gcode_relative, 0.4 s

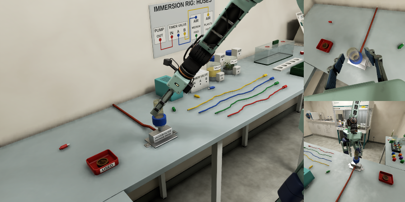R 589 -222 158, 59 -19 -78, -31 -95 0, 78. Base. Camera 528 673 607, 9 -90 -43, -99 -5 -10

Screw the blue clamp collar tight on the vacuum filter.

G91 G1 X0.8 Y0.3 Z0.9 A-0.5 B-1.5 C-8.8 S78.1
